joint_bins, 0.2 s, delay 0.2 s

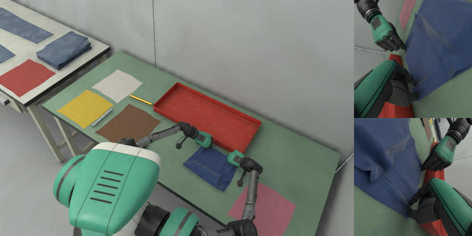R joints 52 38 -43 65 89 -54 -93, 643 -232 15, 48 -1 -88, 10 99 4, 0, tips 13 34 125, 16 56 126, 6 43 74, -10 40 66, -22 39 60. L joints 67 2 -57 39 82 -48 -89, 664 -55 14, 46 -8 -88, 8 100 -5, 4, tips 11 -32 125, 16 -60 125, 6 -43 74, -10 -40 66, -21 -39 59. Torso joints 253. Base. Camera -202 -317 1274, 58 31 -76, 49 -87 3

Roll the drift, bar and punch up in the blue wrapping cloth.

128 128 128 128 128 128 128 0 129 130 128 129 126 127 128 128 128 128 128 128 128 128 128 128 128 128 128 128 128 128 0 128 127 129 128 131 128 128 128 128 128 128 128 128 128 128 128 128 128 128
